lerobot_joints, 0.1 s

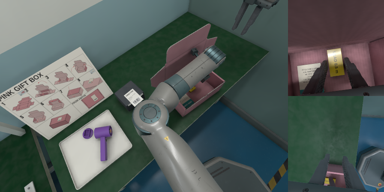R joints 104 32 -86 70 -82 105 -60, 715 -258 1001, 0 1 -100, -99 -16 0, 35. L joints 88 11 -93 86 75 -85 85, 677 -18 779, 22 4 -97, 15 -99 0, 47. Torso joints 558. Base. Camera 373 322 1441, 48 -11 -87, -42 -90 -12
{"right_j1.pos": 104.5, "right_j2.pos": 32.0, "right_j3.pos": -85.8, "right_j4.pos": 69.9, "right_j5.pos": -82.2, "right_j6.pos": 105.0, "right_j7.pos": -59.6, "right_grip.pos": 27, "left_j1.pos": 87.8, "left_j2.pos": 11.0, "left_j3.pos": -92.7, "left_j4.pos": 85.9, "left_j5.pos": 74.9, "left_j6.pos": -85.4, "left_j7.pos": 84.6, "left_grip.pos": 37, "t1.pos": 558.1, "forward.pos": 0.0, "left.pos": 0.0, "turn_left.pos": 0.0}

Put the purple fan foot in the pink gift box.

{"right_j1.pos": 104.4, "right_j2.pos": 32.0, "right_j3.pos": -85.8, "right_j4.pos": 70.0, "right_j5.pos": -82.2, "right_j6.pos": 105.0, "right_j7.pos": -59.6, "right_grip.pos": 27, "left_j1.pos": 92.4, "left_j2.pos": 11.6, "left_j3.pos": -89.4, "left_j4.pos": 88.2, "left_j5.pos": 79.1, "left_j6.pos": -90.2, "left_j7.pos": 85.3, "left_grip.pos": 37, "t1.pos": 558.7, "forward.pos": 0.0, "left.pos": 0.0, "turn_left.pos": 0.0}
